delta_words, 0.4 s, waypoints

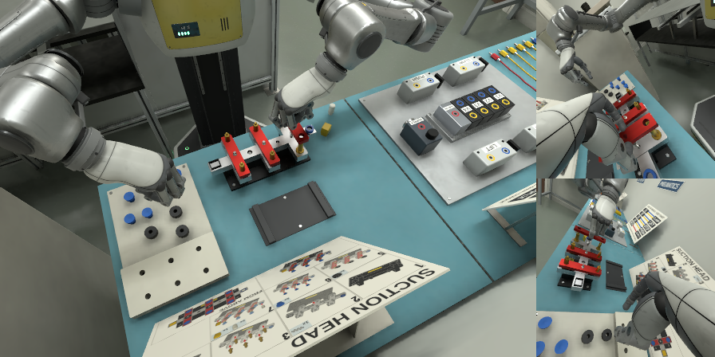R -197 490 263, 0 100 0, 100 0 -9, 18, tips 15 27 134, 17 75 135, 7 47 80, -11 44 71. L 54 532 467, 0 100 0, 91 0 43, 11, tips 17 -32 122, 18 -68 123, 7 -48 67, -11 -47 60. Base. Camera 642, 0 86 51, 100 0 0

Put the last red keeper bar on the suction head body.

R right 0 close 1t500500500i500500500m500500499r500499499 L right 2 down 11 close 11t501491497i502510496m500500500r500500500
